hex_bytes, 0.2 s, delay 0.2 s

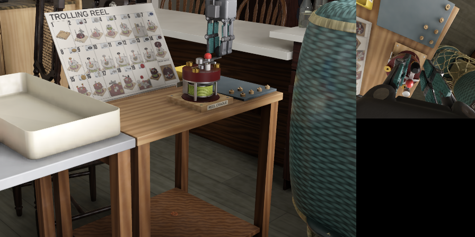R 128 305 1552, 0 100 0, 77 1 -64, 34. Camera 473, 0 33 95, 100 -1 0

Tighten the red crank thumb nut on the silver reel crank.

800800800800800800DFD
